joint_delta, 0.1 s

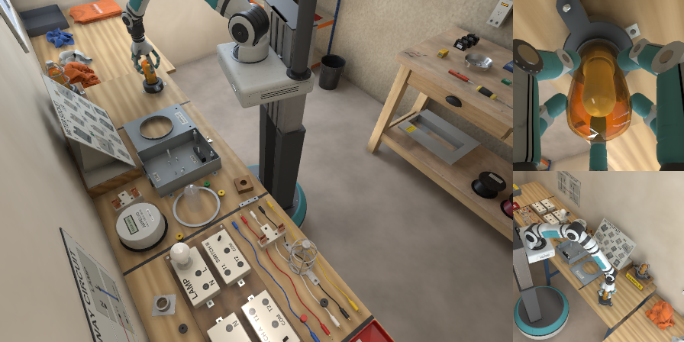R joints 50 56 83 0 41 18, 451 -472 1008, 0 0 -100, 37 -93 0, 64, tips 0 -40 146, 38 -12 146, 24 33 147, -24 32 147, -38 -12 147. Torso joints 904. Base. Camera 414 1011 1889, -22 -58 -78, -94 35 0

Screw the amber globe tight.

R501501499500500501491t500505500i496501500m497496500r503496500l505501500 B500500500
